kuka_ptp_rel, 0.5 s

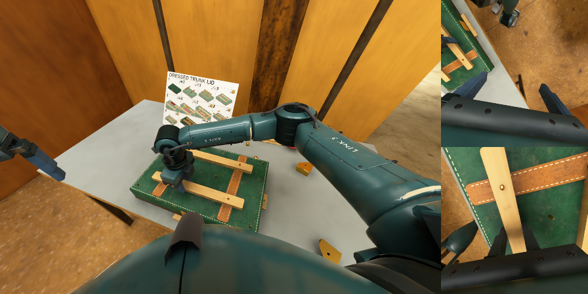R joints 81 4 -96 88 -99 83 25, 398 63 90, -1 -1 -100, 87 -50 0, 31. L joints 144 81 -121 128 -70 102 -113, 310 331 303, 1 0 -100, -34 94 0, 110. Torso joints 417. Base. Head -10 45. Camera 109 -14 547, 70 -12 -71, -17 -98 0

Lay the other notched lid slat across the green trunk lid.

R: PTP_REL {A1 -0.21, A2 0.08, A3 -0.28, A4 0.05, A5 -0.46, A6 -0.43, A7 0.01}
R: GRIP(44.3)
